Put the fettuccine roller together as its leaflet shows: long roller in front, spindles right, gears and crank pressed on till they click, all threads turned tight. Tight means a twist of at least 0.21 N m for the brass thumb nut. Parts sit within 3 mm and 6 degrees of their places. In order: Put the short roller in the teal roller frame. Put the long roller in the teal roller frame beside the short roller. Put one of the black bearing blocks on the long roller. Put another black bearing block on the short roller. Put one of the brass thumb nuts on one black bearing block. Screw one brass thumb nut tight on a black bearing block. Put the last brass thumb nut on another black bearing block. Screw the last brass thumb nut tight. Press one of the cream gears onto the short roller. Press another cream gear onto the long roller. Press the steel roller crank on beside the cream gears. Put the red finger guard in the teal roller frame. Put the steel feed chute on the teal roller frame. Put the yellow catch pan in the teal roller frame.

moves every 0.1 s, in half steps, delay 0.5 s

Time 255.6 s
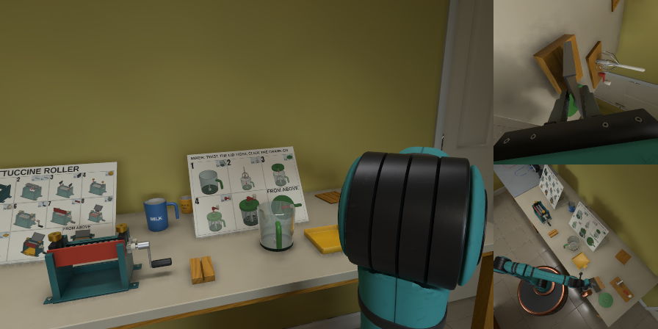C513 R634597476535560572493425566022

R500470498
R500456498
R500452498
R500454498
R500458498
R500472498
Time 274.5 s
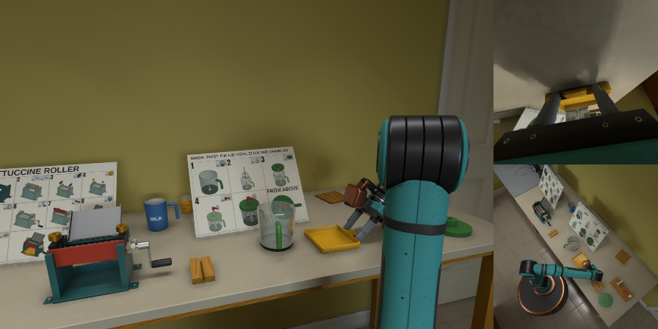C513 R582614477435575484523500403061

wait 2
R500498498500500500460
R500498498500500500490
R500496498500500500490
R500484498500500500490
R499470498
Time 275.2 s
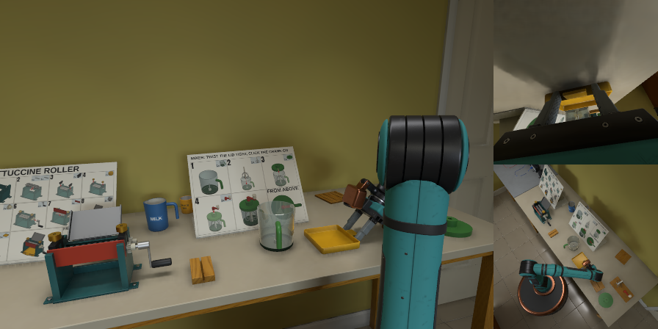C513 R582614477435575484523500403048

R499462498
R499464496
R499474496
hold
hold
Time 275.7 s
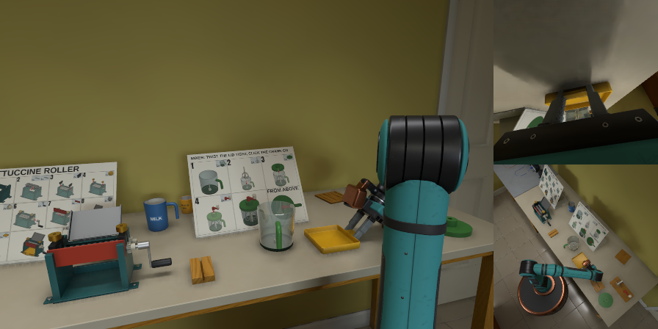C513 R582614477435575484523500403039

hold
R492494471500502500500
R485492443500504498500
R476488404501508496500
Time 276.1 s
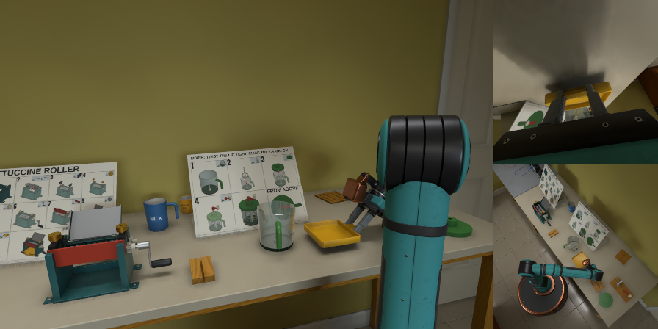C513 R582608477435575484523500403039

R468484380499510496500
R466484366499512496500
R464484362499512496500
R464486361499512494500
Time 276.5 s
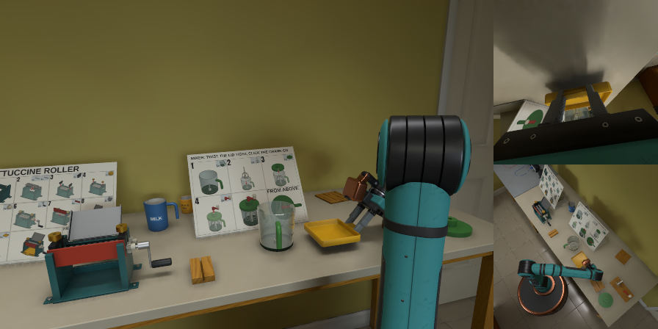C513 R582608476435575484523500403039

R464484360497512493500
R459486363497512493500
R452486365497514494500
R443488369499518494500
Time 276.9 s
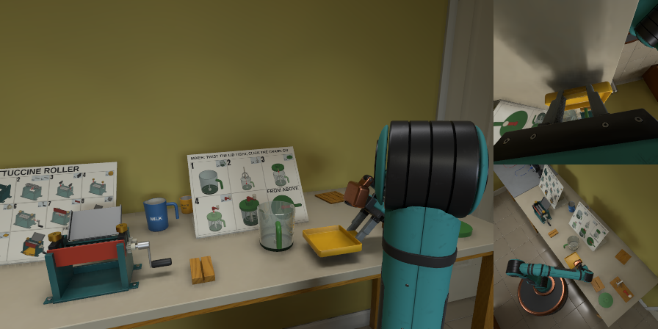C513 R577605456436576489517499401039

R434488374499522494500
R422490383498526494500
R414492392498528494500
R408494406500530494500
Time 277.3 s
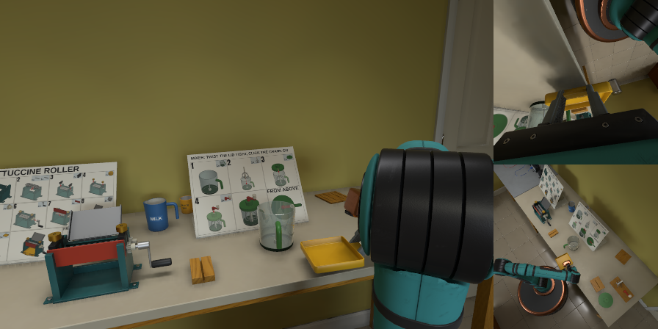C513 R571603434439579493509498400039

R407496415502530494500
R417496434501528494500
R434496453501522496500
R451496469500516498500
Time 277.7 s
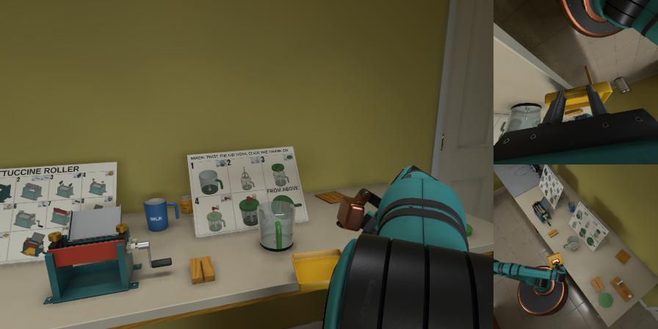C513 R557602411442581501494497400039

R458498477500514500500
R457498478500514500500
R459498478502514499500
R463496482502512499500
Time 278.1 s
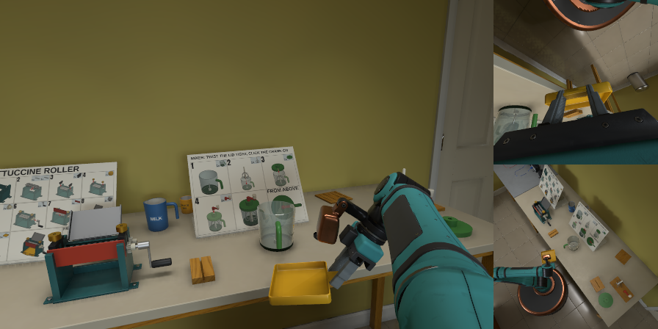C513 R543601399447584510478498403039

R470496486503510501500
R473496488501508502500
R475498490500508500500
R475498490500508500500
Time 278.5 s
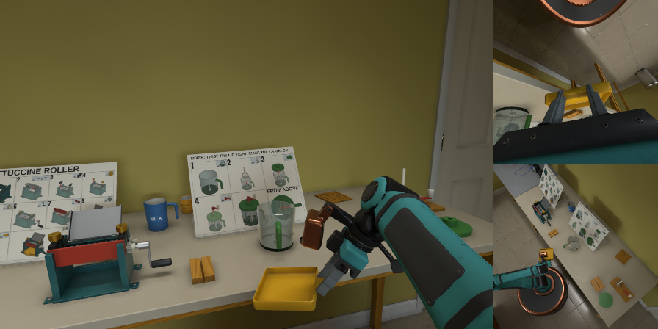C513 R535602394449585514470498405039

R477498490500508500500
R474498489501508502500
R476498488500508500500
R474498490500506500500
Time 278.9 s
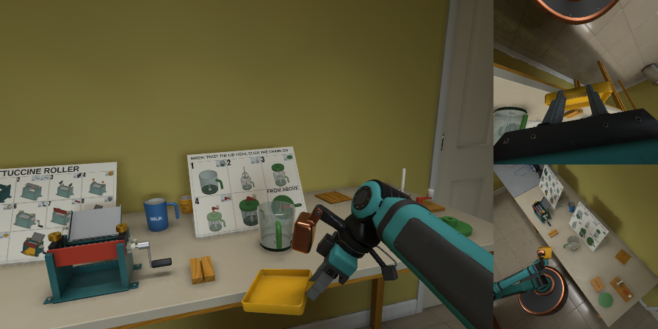C513 R531602392450585517465499406039

R475498489500506500500
R473498488501506502500
R473498489503508501500
R472498489503508501500
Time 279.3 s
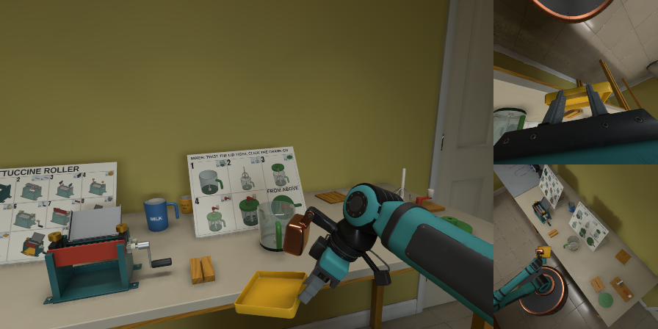C513 R527602389452585520460499408039

R473498487500508500500
R473498487500506500500
R472498486500506500500
R472498486501506502500
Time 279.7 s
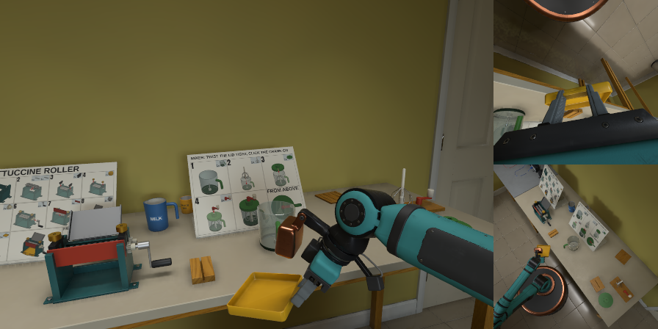C513 R523602387453586522456499410039

R472498486500508500500
R471498486500508500500
R470498485500508500500
R466498483501508502500
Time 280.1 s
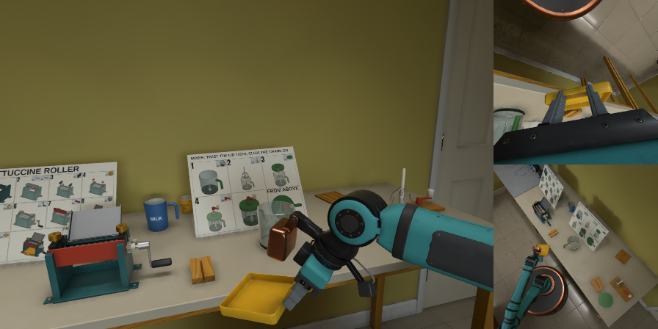C513 R519602385455586526451500413039

R464498480501510502500
R460498478501512502500
R458500477500512500500
R460500477500512500500
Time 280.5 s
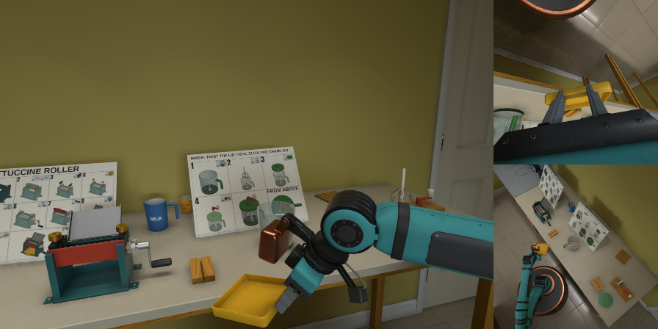C513 R514601383457586528447501415039

R461500477500512500500
R451498472503514500500
R440498466503518500500
R429500460504522502500
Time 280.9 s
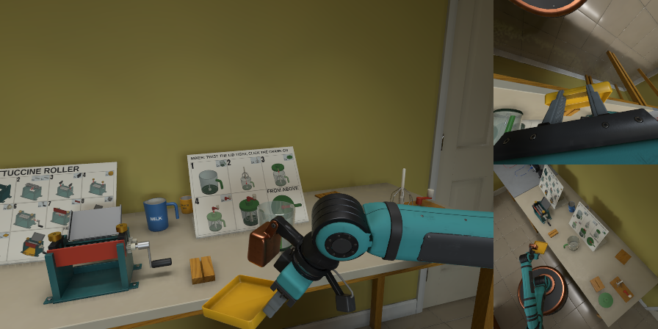C513 R509601380458585531442501418039

R414500453504526502500
R397500448506532503500
R380502448506534503500
R369504454507536504500
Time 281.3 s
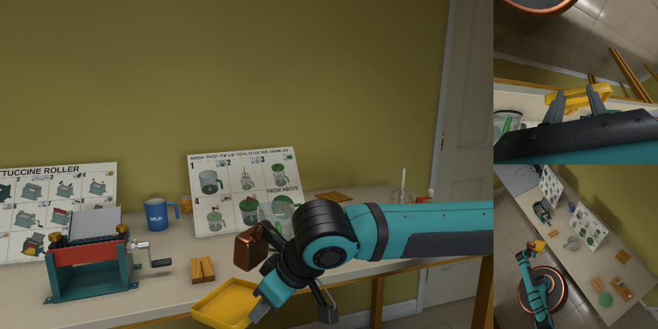C513 R501601375461585536435502424039

R364506464507534504500
R362508478508532506500
R360514494508528505500
R360516508509524505500
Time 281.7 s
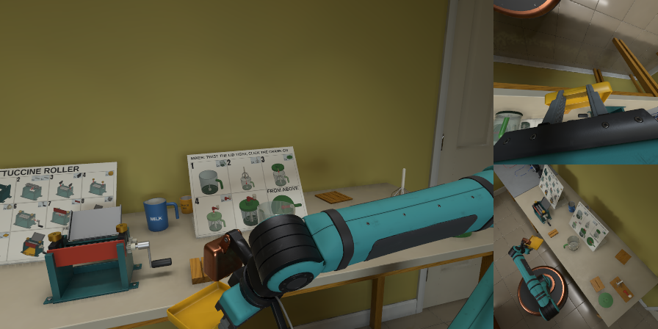C513 R485601368467583545423503437039

R362518521506520506500
R364518532506518505500
R368520539508518506500
R369520543508516506500
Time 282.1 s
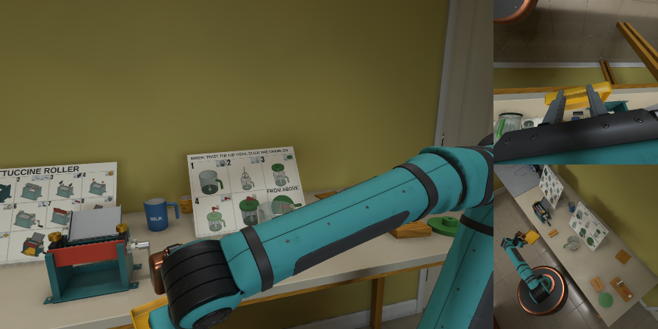C513 R462603363474580554412503453039

R374518541508514507500
R383516541506514506500
R400512534506512506500
R418510529505510504500
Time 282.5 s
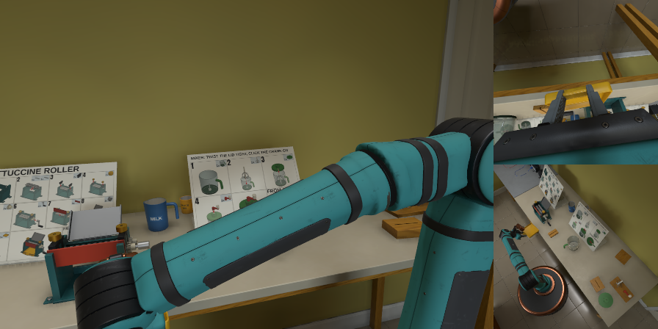C513 R439607368479578559407503464039

R439506522503506503500
R458502516503504503500
R477500508
hold
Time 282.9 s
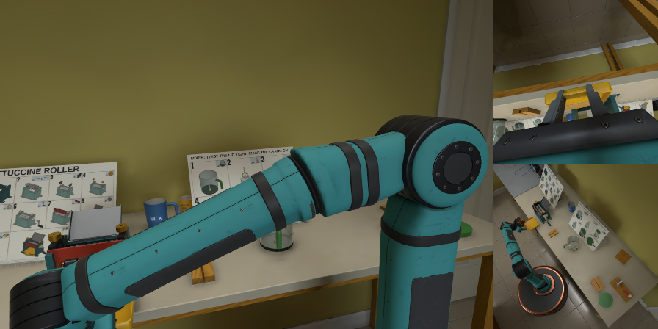C513 R419610374482576563404501472039

hold
hold
hold
hold
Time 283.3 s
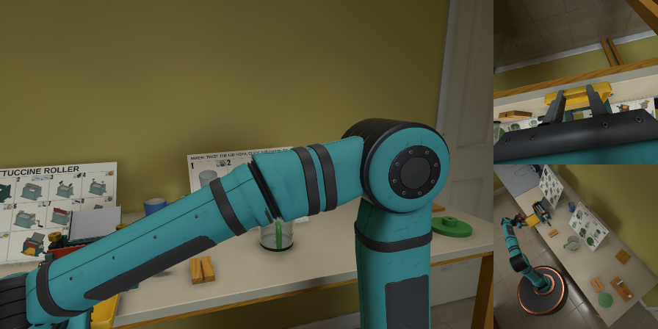C513 R410612378484574565403500475039

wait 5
R504496501
R506496501
hold
hold
hold
R502496500
R500496506498502500500
R498498516
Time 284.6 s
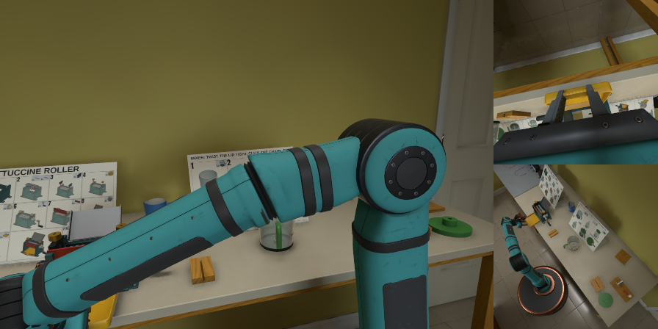C513 R410612378483574565403500475039

R493498535
R489498551
R487496561
R486496565
R488496565
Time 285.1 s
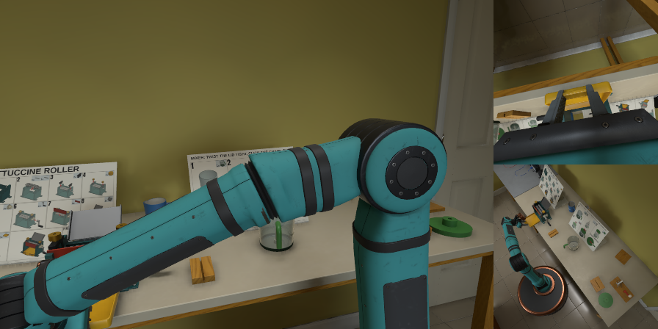C513 R409611379484575565403500476039

R488496565
R486496565
R486496565
R488498557
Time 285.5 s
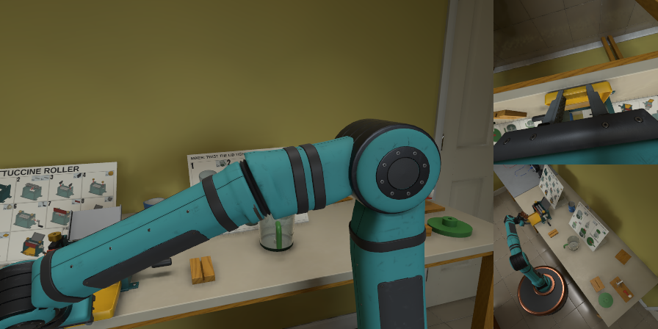C513 R407612387484575564403500476039

R490498547
R494500533
R497500522
R499500512
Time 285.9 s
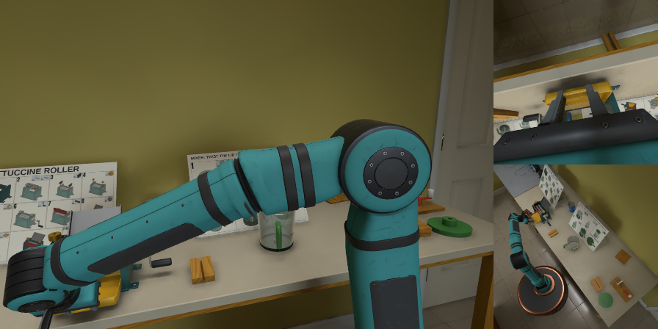C513 R404612399484575564403500476039

hold
hold
hold
hold
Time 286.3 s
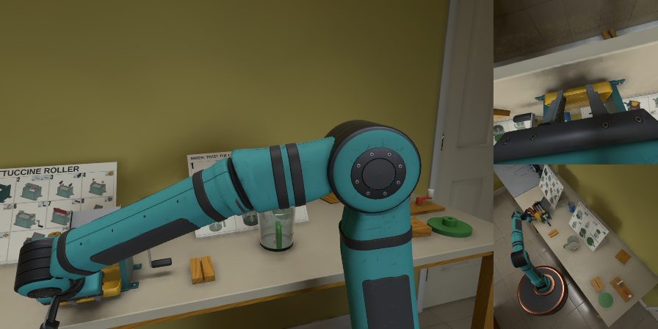C513 R403612405484575564403500476039

hold
hold
R504498499498500500511
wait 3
R504488493
R507472479
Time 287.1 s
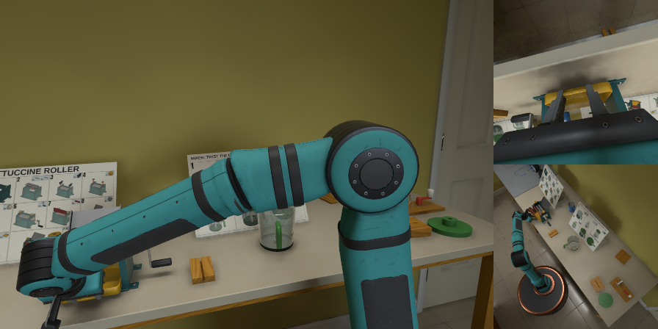C513 R403612407484574565403500476039

R511454464
R514442452
R513438446
R516436444
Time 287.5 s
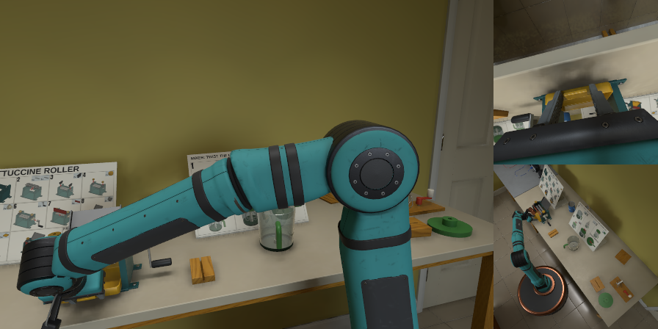C513 R403613406484575564403500476050

R516436444
R515436446
R513440450
R513448456
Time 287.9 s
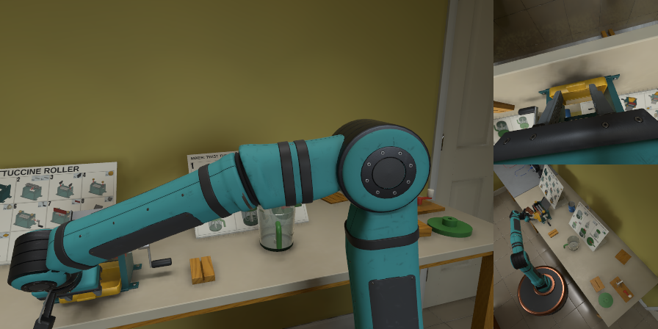C513 R404606401484575564403500476050

R511458466
R510468476
R506480485
hold
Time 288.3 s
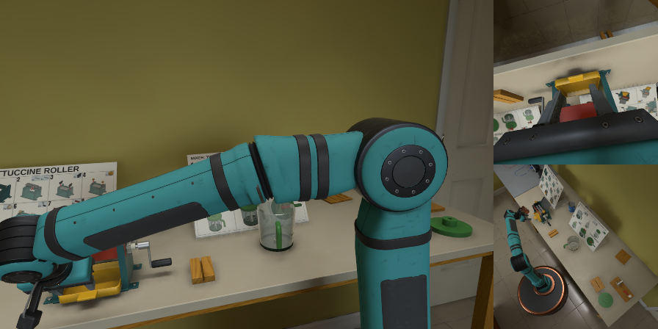C513 R406595392484575564403500476050

hold
hold
hold
hold
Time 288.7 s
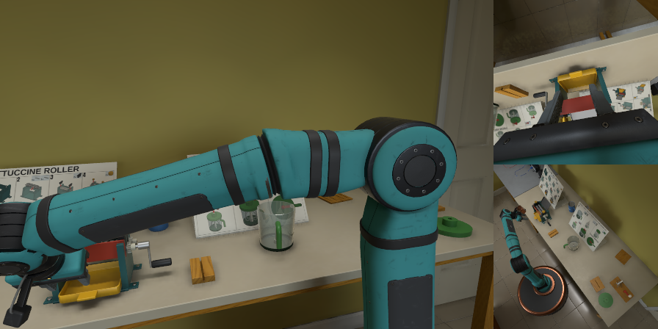C513 R408589386484575564403500476050

hold
hold
hold
hold
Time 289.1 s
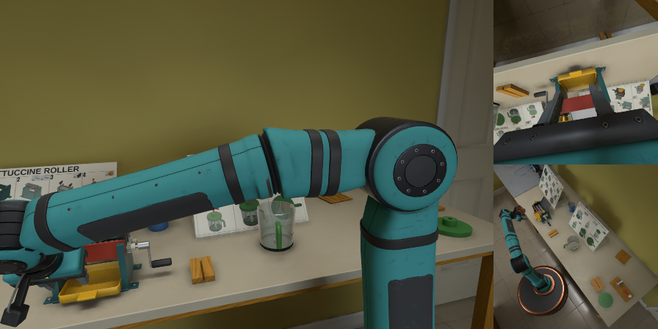C513 R408588385484575564403500476050

hold
hold
hold
hold
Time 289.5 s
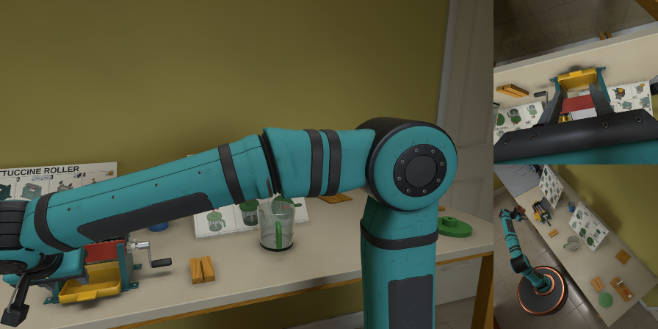C513 R408588385484575564403500476050

done
